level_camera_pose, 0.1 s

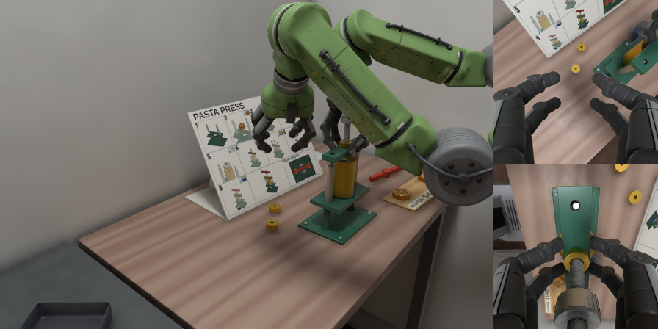R 230 321 871, 0 100 0, -75 0 66, 26, tips 18 -20 146, 18 22 146, -18 22 146, -18 -20 146. L 66 263 753, -5 86 51, 100 0 9, 38, tips 18 27 147, 18 -27 146, -18 -27 146, -18 27 146. Base. Camera 522, 0 39 92, 100 0 0
R557580468500600500425500566026t500500500i500500500m500500500r500500500 L517566438495586551600500509038t500500500i500500500m500500500r500500500 B500500500

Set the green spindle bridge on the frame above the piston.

R558582468500600500425500566011t500535480i500451467m500451467r500546468 L517566438495586551600500509039
